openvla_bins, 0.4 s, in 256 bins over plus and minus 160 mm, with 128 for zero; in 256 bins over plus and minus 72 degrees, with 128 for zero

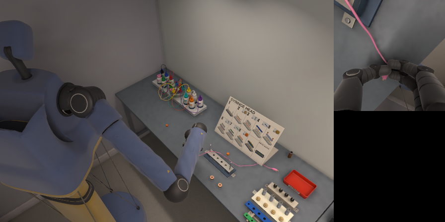R 157 327 1636, 4 67 75, -38 70 -61, 0, tips 0 -7 158, 15 5 160, -15 8 163. Base. Camera 1402, -10 -71 -70

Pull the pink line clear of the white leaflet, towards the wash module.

128 129 128 128 128 128 0 128 109 137 128 147 135 128 146 135 128 128 128
